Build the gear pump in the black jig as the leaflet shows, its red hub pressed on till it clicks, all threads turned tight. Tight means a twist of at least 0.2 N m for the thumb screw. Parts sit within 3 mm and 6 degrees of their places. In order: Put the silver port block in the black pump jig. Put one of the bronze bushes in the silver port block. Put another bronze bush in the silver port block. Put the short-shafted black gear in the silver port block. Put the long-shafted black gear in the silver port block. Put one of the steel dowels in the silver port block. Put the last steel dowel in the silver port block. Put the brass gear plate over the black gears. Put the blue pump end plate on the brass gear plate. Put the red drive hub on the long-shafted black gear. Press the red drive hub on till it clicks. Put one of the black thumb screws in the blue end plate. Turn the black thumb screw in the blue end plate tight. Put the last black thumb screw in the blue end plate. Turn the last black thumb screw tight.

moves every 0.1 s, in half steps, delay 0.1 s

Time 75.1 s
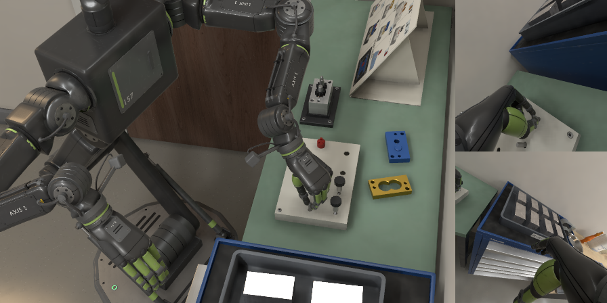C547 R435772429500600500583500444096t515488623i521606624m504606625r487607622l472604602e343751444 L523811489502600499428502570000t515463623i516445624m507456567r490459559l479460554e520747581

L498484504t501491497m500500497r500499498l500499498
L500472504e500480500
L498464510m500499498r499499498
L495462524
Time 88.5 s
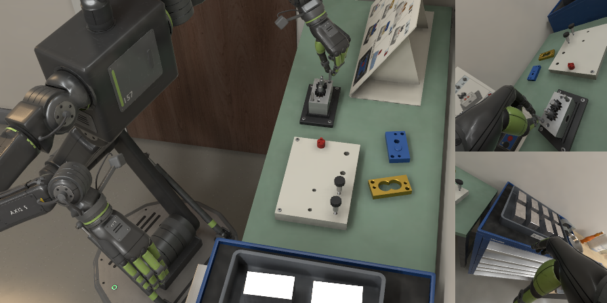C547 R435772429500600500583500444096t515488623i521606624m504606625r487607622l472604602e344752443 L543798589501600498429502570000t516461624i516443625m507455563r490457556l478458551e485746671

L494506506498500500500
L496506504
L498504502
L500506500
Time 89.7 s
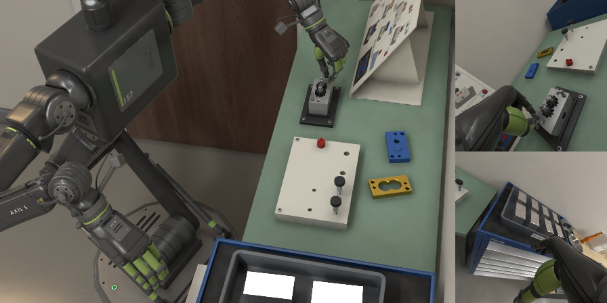C547 R435772429500600500583500444096t515488623i521606624m504606625r487607622l472604602e344752443 L543803589501600497429503570000t516461624i516443625m507455563r490457556l478458551e484746671

Lt501495499i501505499
Lt500501500i500501500
Lt500502500i500498500
Lt500504500i499496500
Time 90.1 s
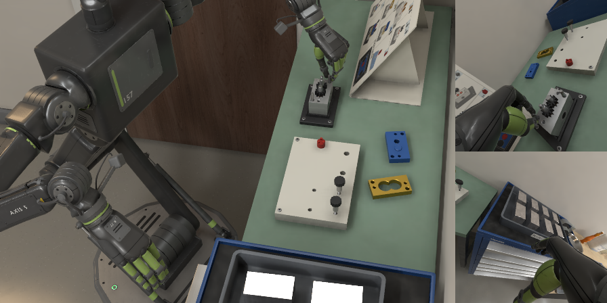C547 R435772429500600500583500444096t515488623i521606624m504606625r487607622l472604602e344752443 L542803590501600497429503570000t516462624i516442625m507455563r490457556l478458551e484746671

hold
Lt500504500m500500501r500500501l500500501
Lt500504500m500500502r500501502l500502504
Lm500501507r500502506l500501503
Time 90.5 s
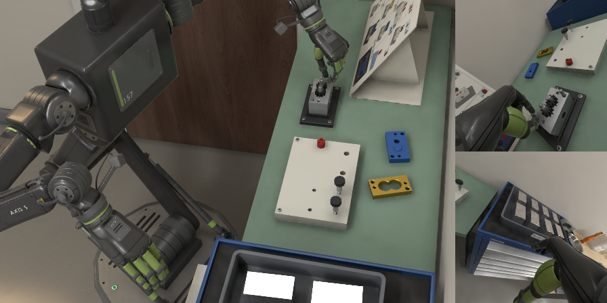C547 R435772429500600500583500444096t515488623i521606624m504606625r487607622l472604602e344752443 L542803590501600498429503570005t515467624i516438625m507455564r490458557l478459552e484746671

L500488500m500501505r500501504l501502505
L500472500m500502505l501500503
L500462500t500501500i500499500m500501504r500500502l500500503
L498462500l500500502
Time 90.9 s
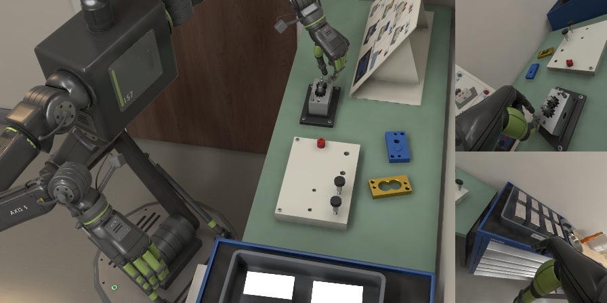C547 R435772429500600500583500444096t515488623i521606624m504606625r487607622l472604602e344752443 L543799590501600497429503570006t515468624i516438625m507458571r490459562l478460557e484746672

L498472500r500500502
Lm499499502r500500502l501500501
Lr500500502l501500501
hold
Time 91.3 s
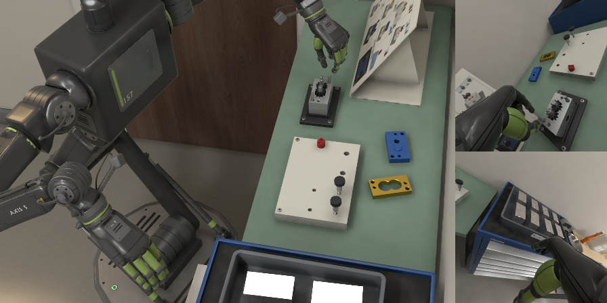C547 R435772429500600499583500444096t515488623i521606624m504606625r487607622l472604602e344752443 L542795589501600498429503570007t515469624i516437625m506457574r490459565l479460559e484746672

Lr500501501l500501501
Lt500501501i500498501m500500501
Lt499510503i500488503m500499512r500500501
Lt499525502i501474502m499487534
Lt500535499i504468499m499456547
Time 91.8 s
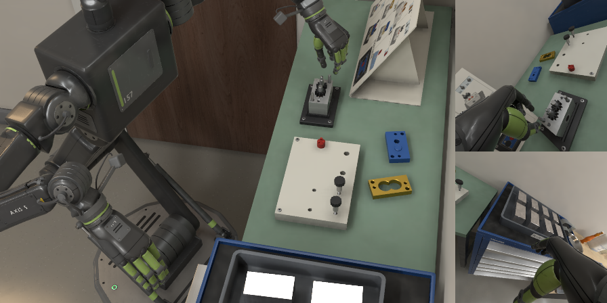C547 R435772429500600499583500444096t515488623i521606624m504606625r487607622l472604602e344752443 L542795589501600497429503570037t514486627i516417628m505451600r490460566l478461560e484746672

Lt501532496i508471496m500443536
Lm501457514
Lm501476501
hold
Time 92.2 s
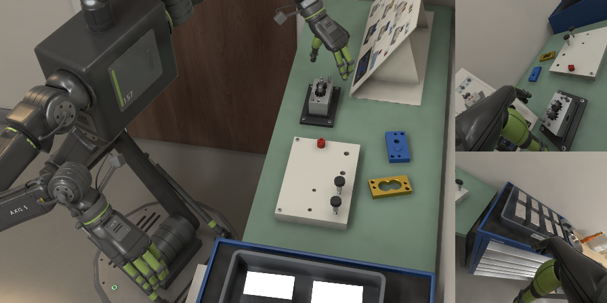C547 R435772429500600500583500444096t515488623i521606624m504606625r487607622l472604602e344752443 L543795589501600498429503570096t515511623i523394624m506399625r490459566l478461560e484746672

hold
hold
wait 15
L503474488500502500500t500485502i500509501m500510500
L511454469500506500500t500483502i500512501m500512500
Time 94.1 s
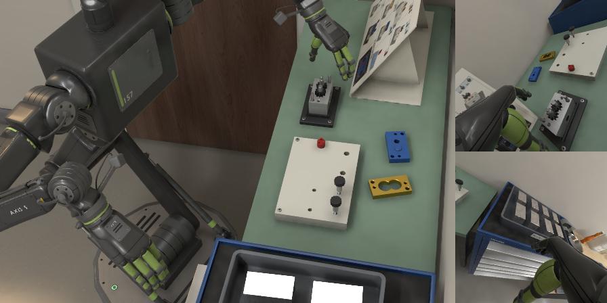C547 R435772429500600499583500444096t515488623i521606624m504606625r487607622l472604602e344752443 L543795589501600498429502570096t515511623i524395624m506395625r490459566l478461560e485746671

L521472439500514500500t500485501i500513500m501512500
L532504410502522500500t500496500i500511500m501512500
L537520398502524500500t500496500i500505500m500505500e585478428
L537522398500524500500i500504500m500505500e578478420
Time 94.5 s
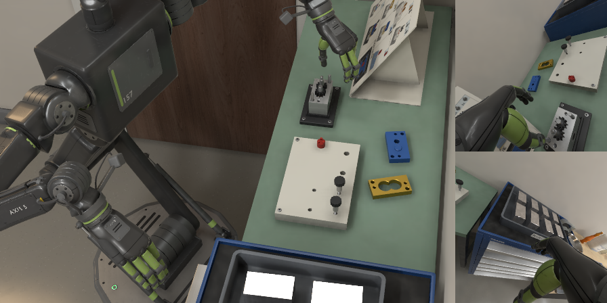C547 R435772430500600499583500444096t515488623i521606624m504606625r487607622l472604602e344752444 L548792574501600498438502578069t515495625i524412625m507411625r490459566l478461560e500742659

L535522398500524500500t500495500i500501500m499500500e570482417
L534524400502524500500t500499500i500501500m500502500
L534520400500524498500t500497500i500502500m500502500
L534520400500524498500t500501500i500501500m500501500
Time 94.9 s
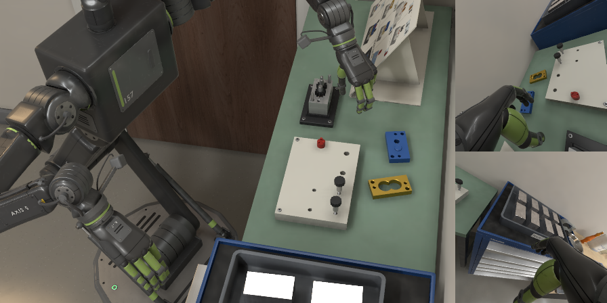C547 R435772429500600500583500444096t515488623i521606624m504606625r487607622l472604602e344752443 L556797552500600500453500588063t516491625i524414625m506413625r490459566l478461560e514740639

L534522400500524500500
L536522400500524500500
L536522402500524498500
L534522404500524498500e519526381
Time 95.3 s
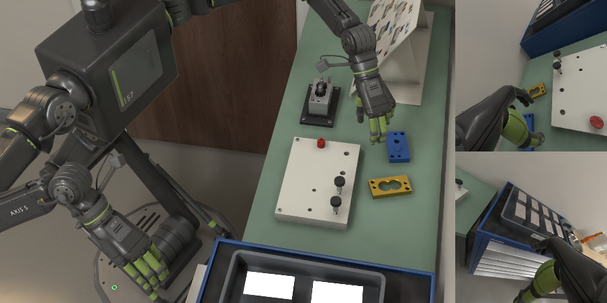C547 R435772429500600499583500444096t515488623i521606624m504606625r487607622l472604602e344752443 L563802530499600500470499595063t515492625i523415625m506414625r490459566l478461560e522744615

L532522408500524498500e508528375
L530520413500522498500e498530366
L523526433500516500500
L514532459500510500500
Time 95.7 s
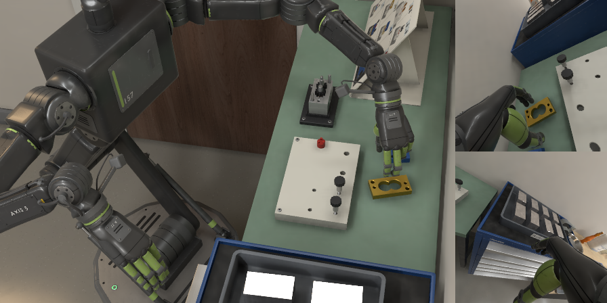C547 R435772429500600500583500444096t515488623i521606624m504606625r487607622l472604602e344752443 L570807510499600501487499599063t515492625i523415625m506414625r490459566l478461560e522750588

L507524484
L500508498
hold
hold
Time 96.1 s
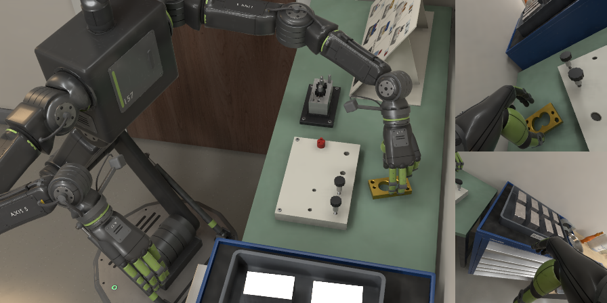C547 R435772429500600500583500444096t515488623i521606624m504606625r487607622l472604602e344752443 L571812506499600501490499600063t515492625i523415625m506414625r490459566l478461560e520752583

hold
L500498502
L500504502t500497500i500505500m500505500
L500522506
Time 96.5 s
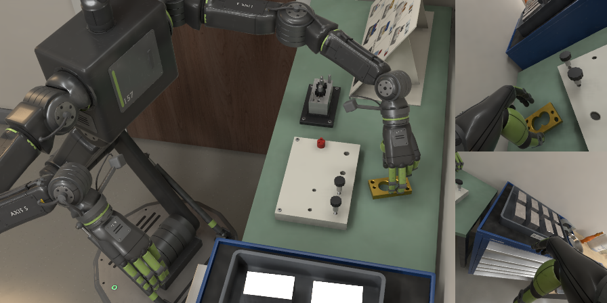C547 R435772429500600500583500444096t515488623i521606624m504606625r487607622l472604602e344752443 L572812506500600501490499599062t515492625i523415625m506414625r490459566l478461560e520753583

L500534506500502498500t500497500
L500534506
L500526504t500489499i500505500m500505499r500500498l501500498
L498518502t499496500i500503500m500504500r500501500l501500500
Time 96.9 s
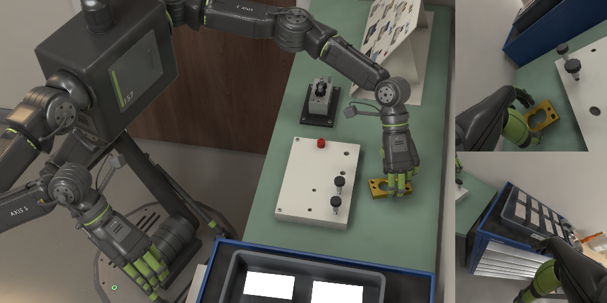C547 R435772429500600500583500444096t515488623i521606624m504606625r487607622l472604602e344752443 L572819507500600501491499600054t516489625i523420625m506419625r490459566l478461560e519757582

L498508502t499497500i500502500r500500501
Lt500491499i500504500m500503500r500500499l500499500
L498500502t502480497i499509499m500508498r500500497l500500498
Lt502475494i499512498m500511497r500500497
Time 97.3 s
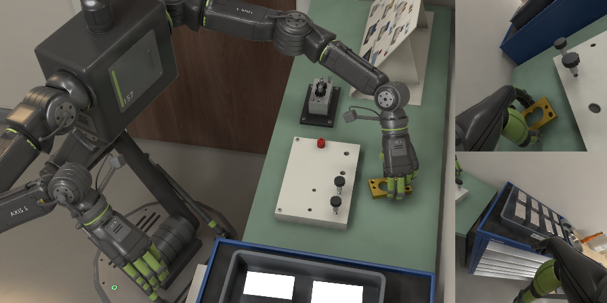C547 R435772429500600500583500444096t515488623i521606624m504606625r487607622l472604602e344752443 L572821507500600501491499600046t515484624i524423626m506423625r490460565l479461559e519758581

Lt503468491i499516497m500514496r500500497l501500497
L498498502t503467491m500514496r500500497
Lt503465489i498520496m499518495r500500497l501499498
Lr500500497l500500498
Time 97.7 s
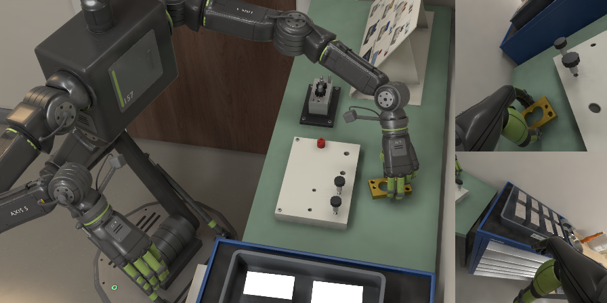C547 R435772429500600500583500444096t515488623i521606624m504606625r487607622l472604602e344752443 L572821507500600501491499600044t515483624i523424625m506424625r490460560l479460554e519758581

Ll500500498
Lt504464489r500499497l500500498
hold
Ll500499498
L498498504
L498498506r500499499l500499499
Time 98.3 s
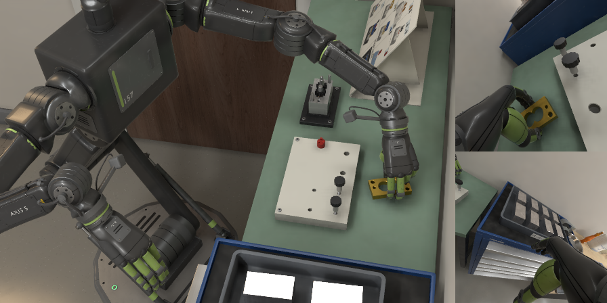C547 R435772429500600500583500444096t515488623i521606624m504606625r487607622l472604602e344752443 L572821507500600501491499600044t515483624i523424625m506424625r490459557l479460552e519758581

hold
hold
L498480504r499499499l500499499
L496460508500498500500
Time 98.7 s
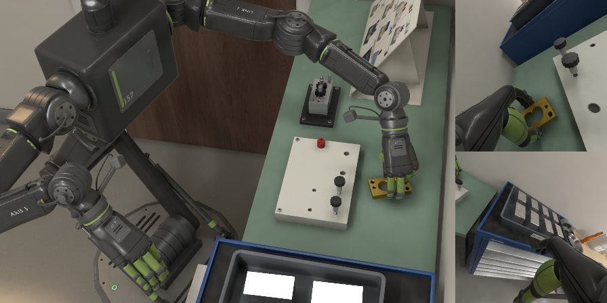C547 R435772429500600500583500444096t515488623i521606624m504606625r487607622l472604602e344752443 L572821507500600501491499600044t515483624i523424626m506424625r490458557l478459551e519757582

L491442522498490500500
L480438543498480500500e522450589
L469448563500472500500e513444612
L461460574500466500500e505446612
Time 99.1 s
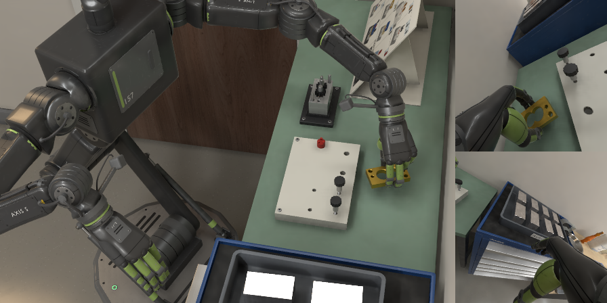C547 R435772429500600500583500444096t515488623i521606624m504606625r487607622l472604602e344753443 L569810513500600501481499598044t515483624i523424626m506424625r490458556l478458551e523747600

L457468578498464500500e495448602
L455468578498462502500e486454595
L457468578498462502500
L457468578500462502500
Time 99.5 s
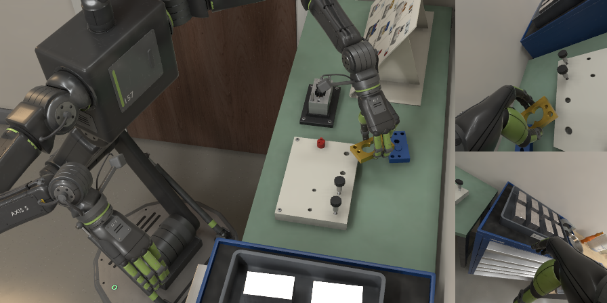C547 R435772429500600500583500444096t515488623i521606624m504606625r487607622l472604602e344752443 L560803532501600500451500587044t515483624i523424626m506424625r490458556l478458551e521738623

L459468578500462502500
L459468578500464502500
L460468580502464502500
L462468580502462502500
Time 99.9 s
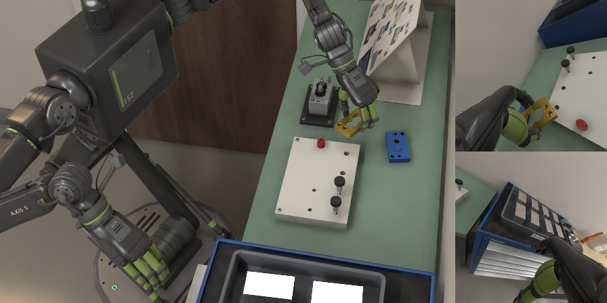C547 R435772429500600500583500444096t515488623i521606624m504606625r487607622l472604602e344752443 L552798547500600500432500573044t515483624i523424626m506424625r490458556l478458551e514736640

L462468580500462502500
L462468580500462502500
L462470580502462500500
L462472580502462500500
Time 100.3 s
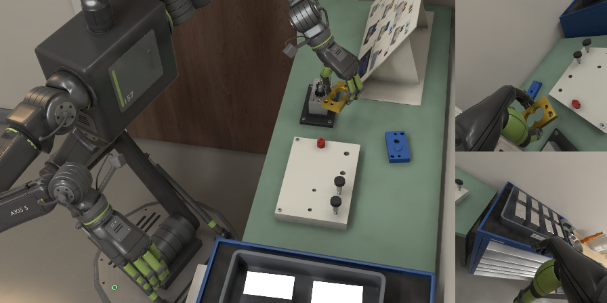C547 R435772429500600500583500444096t515488623i521606624m504606625r487607622l472604602e344752443 L543791566500600499412501548044t515483624i523424626m506424625r490458556l478458551e505738654

L463476576502462502500
L467486568502464502500
L478510547502478502500
L489530525502492502500
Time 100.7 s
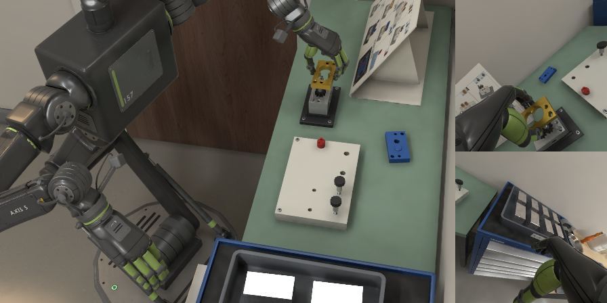C547 R435772429500600500583500444096t515488623i521606624m504606625r487607622l472604602e344752443 L537788579501600499404501527044t515483624i523424626m506424625r490458556l478458551e497742662

L496526510
L498508504
hold
L498496500
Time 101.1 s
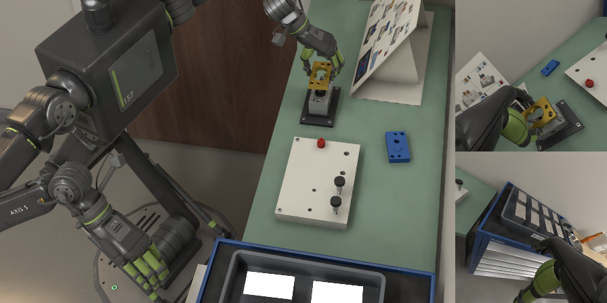C547 R435772429500600500583500444096t515488623i521606624m504606625r487607622l472604602e344752443 L536793581500600500403500525044t515483624i523424626m506424625r490458556l478458551e496743663

hold
hold
L500496500
L500496498
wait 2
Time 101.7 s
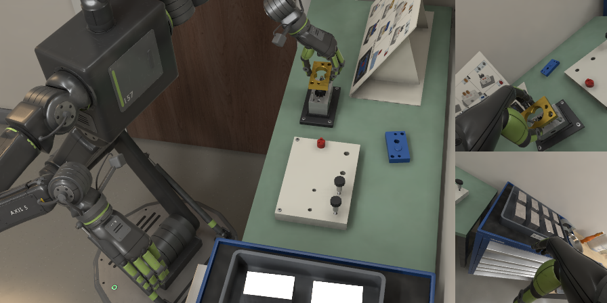C547 R435772429500600500583500444096t515488623i521606624m504606625r487607622l472604602e344752443 L536793581499600500403499525044t516483624i523424626m506424625r490458556l478458551e496743663

hold
L500504502498502502500
L500510502496504502500
L500516502498504502500
L500516500
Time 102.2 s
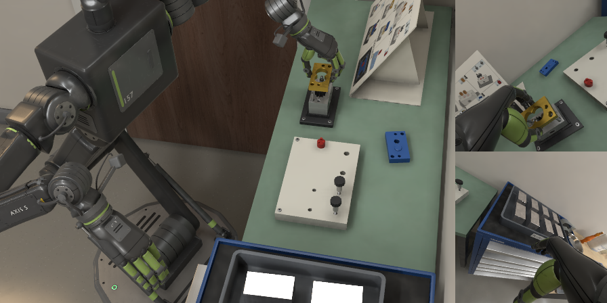C547 R435772429500600500583500444096t515488623i521606624m504606625r487607622l472604602e344752443 L536795581498600499404499527044t516483624i523424626m506424625r490458556l478458551e496743663

L500514500
L500512500
L498514500
L498516500
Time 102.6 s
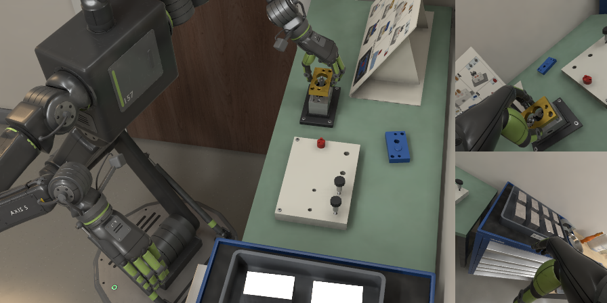C547 R435772429500600500583500444096t515488623i521606624m504606625r487607622l472604602e344752443 L536800581498600499404498528044t515483624i523424626m506424625r490458556l478458551e496744663

L498518500
L498520502t502464489r500499500
L498516502
L500510500
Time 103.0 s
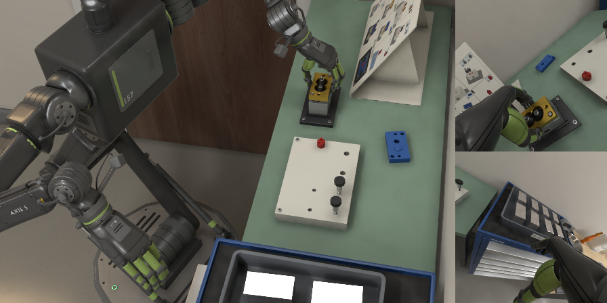C547 R435772429500600500583500444096t515488623i521606624m504606625r487607622l472604602e344752443 L536804581498600499404498528044t515483624i523424626m506424625r490457556l478458551e496744663

L498504500
L498500500
hold
hold
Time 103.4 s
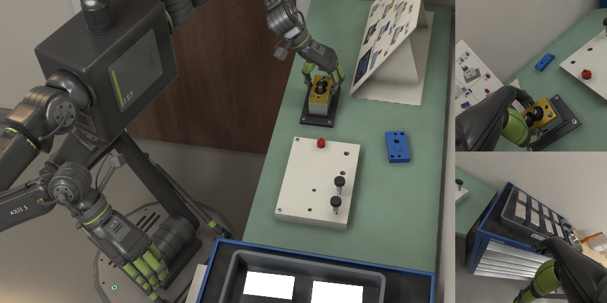C547 R435772429500600500583500444096t515488623i521606624m504606625r487607622l472604602e344752443 L536805581498600499404499528044t515483624i523424626m505424625r490457556l478458551e497744663

L498502500t501481497i500510499m500509498
Lt500501500i500501500m500501500
Lt500502500i500498500m500498500
Lt500504500i500496500m500496500
Lt500506500i500494500m500494500r500501502l500501501
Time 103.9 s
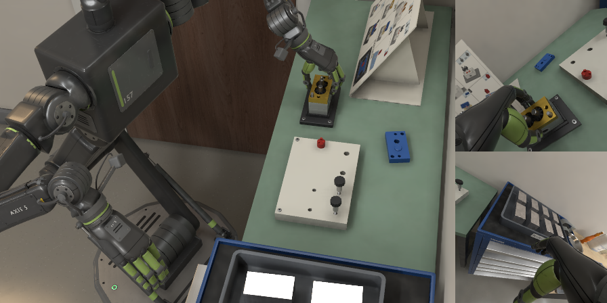C547 R435772429500600500583500444096t515488623i521606624m504606625r487607622l472604602e344752443 L536806581498600499404498528049t515486625i523421626m506421625r490457556l478458551e497744663

Lt500504500m500495500r500503504l501502505
L500498502t500501500i500499500m501499500r500501505l500501504
Lr500501503l501502504
L500492502t501498500r500500502l501501504
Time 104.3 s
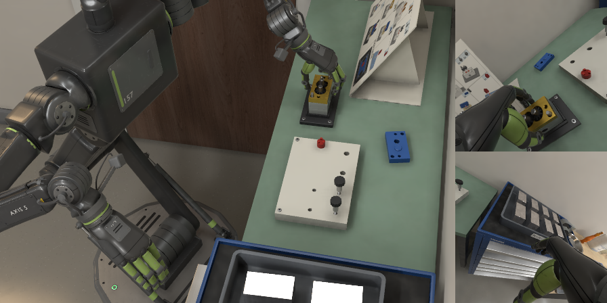C547 R435772429500600500583500444096t515488623i521606624m504606625r487607622l472604602e344752443 L536806581498600499404498528056t514489625i523418626m506418625r490459561l478460555e497744663

L500480500r500500502l501501504
L498464500r500500502
L498450500r500500502
L510446492500498500500t500504500i500496500m500496500r500500502l500500501
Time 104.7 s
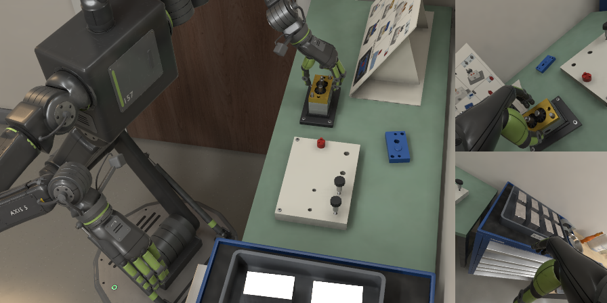C547 R435772429500600500583500444096t515488623i521606624m504606625r487607622l472604602e344752443 L536799581498600499404498528054t515488625i523418626m507418625r490459563l479461559e496744663

Re498500500 L529452475500496500500r500500502e531472471
L548472454500492500500
L563500441502490500500r500501501
L569522435502490500500r500501501
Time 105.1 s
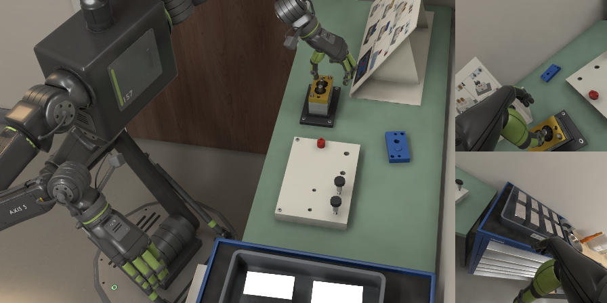C547 R435772429500600499583500444096t515488623i521606624m504606625r487607622l472604602e344752444 L546794572498600500403498523062t515492625i523414626m507415625r490459565l478461560e505738653

L571526433500490498500
L569526435500490498500e550488414
L567526435500488498500e544490412
L569526435500488498500e538496410
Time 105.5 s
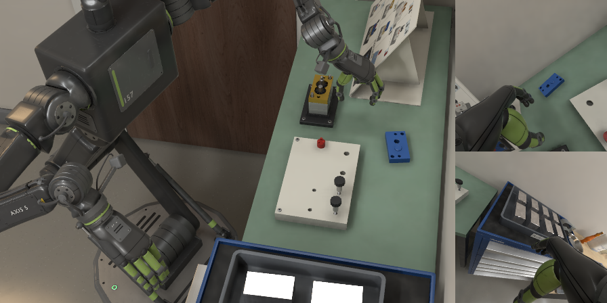C547 R435772429500600500583500444096t515488623i521606624m504606625r487607622l472604602e344752443 L561800558498600500401498515062t515492625i523414626m507415625r490460566l478461560e517735634

L569526433500490498500
L569526435500490496500
L565526439500490496500
L554530452500492498500
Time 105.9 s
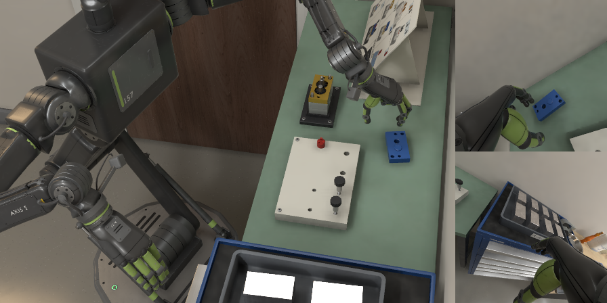C547 R435772429500600500583500444096t515488623i521606624m504606625r487607622l472604602e344752444 L576806543499600501400499507062t515492625i523414626m507415625r490460566l478461560e522737614

L535534468498494498500
L515528485498496498500
L504512498
hold
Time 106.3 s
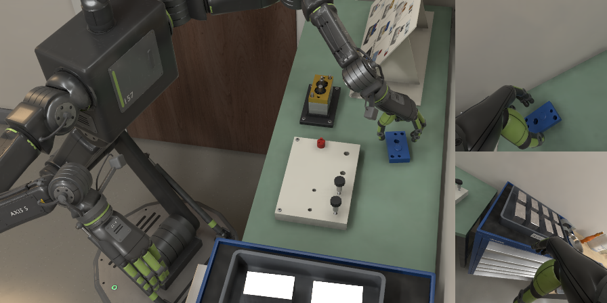C547 R435772429500600500583500444096t515488623i521606624m504606625r487607622l472604602e344752444 L581811538499600501400499504062t515492625i523414626m507415625r490460566l478461560e523741606

hold
hold
L500500502
L500502502t500496500i500503500m500505500
L500516504
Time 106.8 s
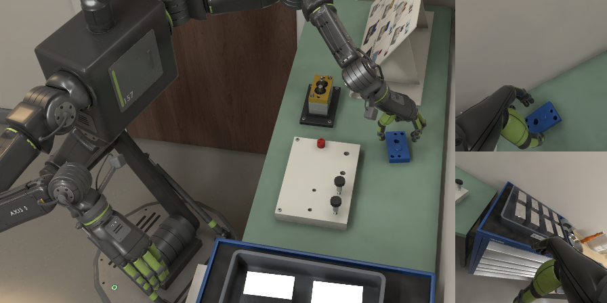C547 R435772429500600500583500444096t515488623i521606624m504606625r487607622l472604602e344752444 L581812538500600501400500504062t515492625i523414626m507415625r490460566l478461560e523741606

L500530504t500496500i500503500e501508488
L500534502t500497500e501508486
L502528502500498500500t500487499i500506499m500506499r500499498l500499498e501512488
L500520504t500496500i500504500m500503500r500499500l501500500e500514494
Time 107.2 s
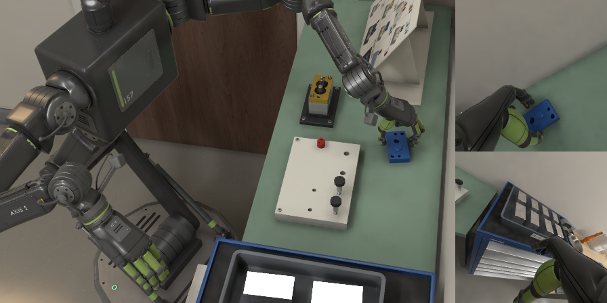C547 R435772429500600500583500444096t515488623i521606624m504606625r487607622l472604602e344752444 L581818538500600501400500504053t515487625i523418626m507420625r490460566l478461559e523743604

L498510502i500501500m500501500r500500501
L498504502t501490499i500504500m500505499r500500499l501500500
Lt501480496i499509499m499510498r500500497l500500497
Lt501479495i499510498m499511497
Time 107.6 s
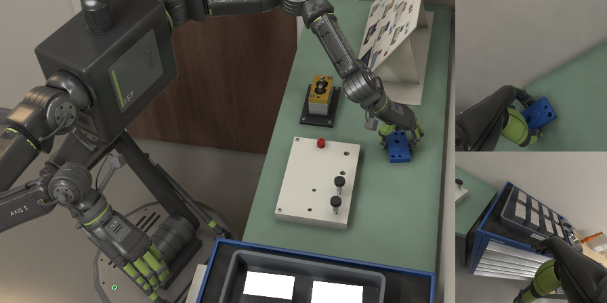C547 R435772429500600500583500444096t515488623i521606624m504606625r487607622l472604602e344752444 L581820538500600501400499503046t515482624i523421626m507421625r490460565l479461559e523745604

Lt502470492i499514498m499516496r500500497
Lt503469491i499515497m500517495r500500497l501499498
Lt503466489i499518496m500520494l501499498
Li499519497r500500497l501499498
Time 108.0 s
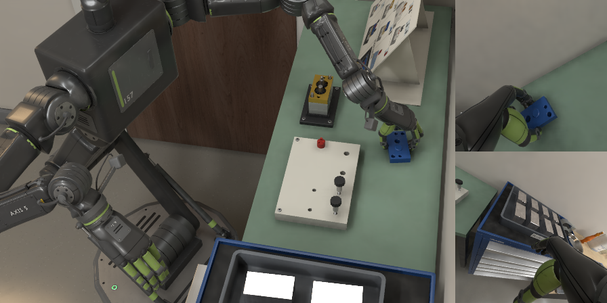C547 R435772429500600500583500444096t515488623i521606624m504606625r487607622l472604602e344752444 L581820538500600501400500503044t515481624i523422625m507422625r490460560l479460555e523745604

Ll500500498
Lt503465489i499518497m499519495r500499497l500500498
Ll500500498
L498490504l500499498
L496474506500502500500
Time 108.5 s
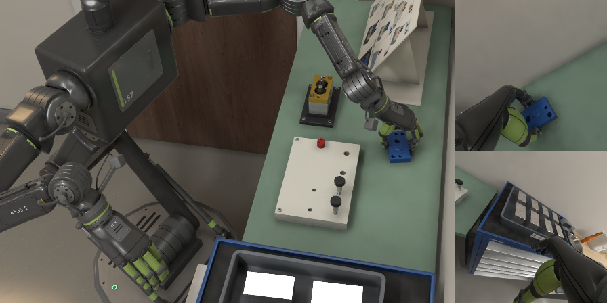C547 R435772429500600500583500444096t515488623i521606624m504606625r487607622l472604602e344752444 L581820539499600501400499503044t515481624i524422626m506423625r490459557l479460552e523744604

L481456517r499499499l500499499
L456450540500506500500
L439450557500508500500
L433450565498510500500e480474593
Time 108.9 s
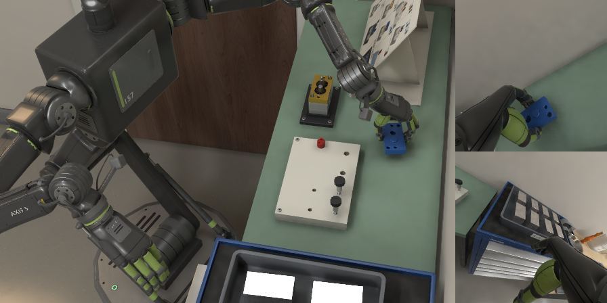C547 R435772429500600500583500444096t515488623i521606624m504606625r487607622l472604602e344752444 L575812544500600501400500506044t515481624i524422626m506423625r490458556l478459551e522739617

L431450565500510500500e474474591
L429450565500510500500e468482590
L431450563500510502500e464486584
L431452565500510502500
